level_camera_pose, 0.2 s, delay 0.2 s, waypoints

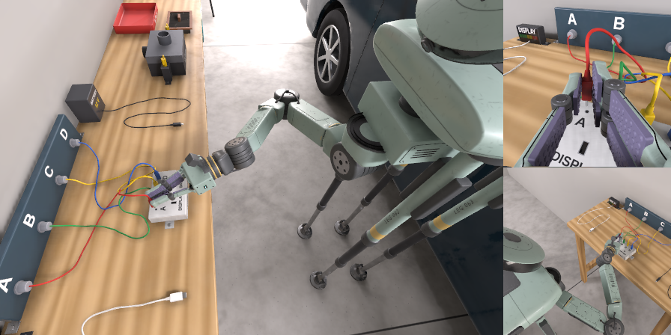R -218 567 302, -85 17 -49, -50 0 87, 11. Base. Camera 1532, 4 81 58, 100 -4 0
R445642326415517451450500587011 B500500500

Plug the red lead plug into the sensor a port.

R445644326415517451450500587000
